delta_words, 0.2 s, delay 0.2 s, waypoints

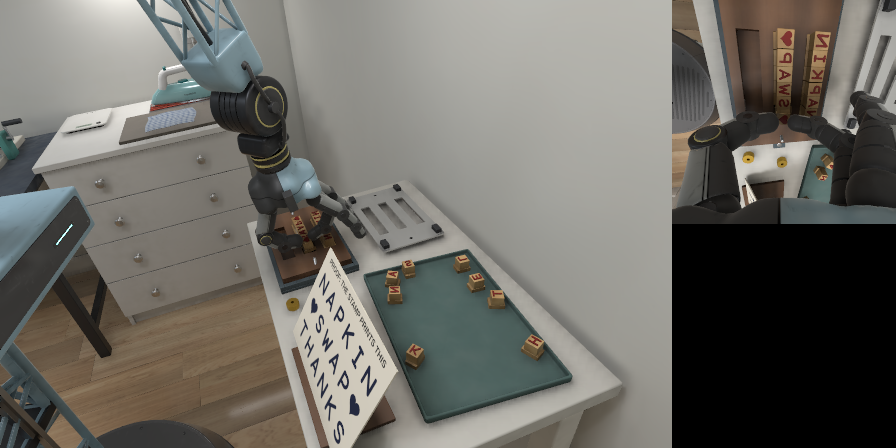R -108 451 612, 13 98 13, 94 -17 29, 10, tips 0 -19 158, 30 95 177, 0 15 160, -30 94 176. Base. Camera 502, -7 57 82, 99 12 0

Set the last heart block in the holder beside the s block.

R left 1 down 1 near 1 tipnear 2 tipleft 2 close 10t500508496i500501499m500491495r500500500 B500500500
